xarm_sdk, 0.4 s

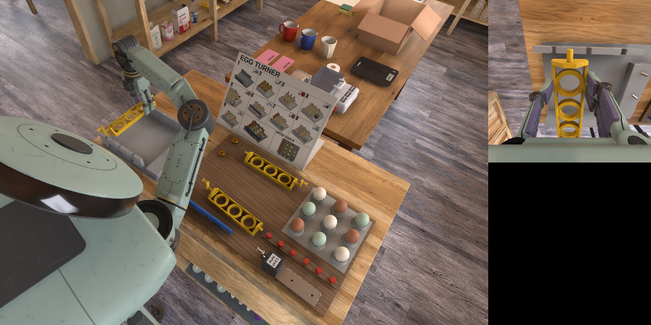R 515 524 119, -1 -1 -100, 23 -97 1, 53. Base. Camera 144 -388 985, 44 41 -80, 73 -68 4
arm.set_servo_cartesian([514.8, 524.0, 119.3, 179.6, 0.4, 13.3])
arm.set_gripper_position(375)
base.move(0.0, 0.0, 0.0)

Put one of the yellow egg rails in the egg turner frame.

arm.set_servo_cartesian([510.9, 555.4, 93.4, 180.1, 0.1, 12.5])
arm.set_gripper_position(309)
base.move(-0.1, -0.1, 0.0)
